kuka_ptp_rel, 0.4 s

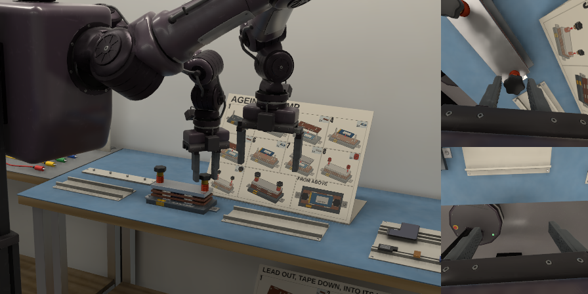R joints -31 128 28 122 -65 22 127, 410 -297 201, 0 0 -100, 31 -95 0, 110. L joints 97 -2 -111 72 -71 13 50, 499 -51 91, 0 0 -100, 90 -43 0, 41. Torso joints 729. Base. Camera -566 -924 549, 76 59 -27, 62 -78 4

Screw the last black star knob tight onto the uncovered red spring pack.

R: PTP_REL {A1 -1.07, A2 -0.14, A3 0.03, A4 -0.02, A5 0.50, A6 -0.93, A7 0.11}
L: PTP_REL {A1 -0.81, A2 0.13, A3 -0.17, A4 -0.29, A5 0.46, A6 -0.50, A7 49.97}
SET_torso({t1 6.2})
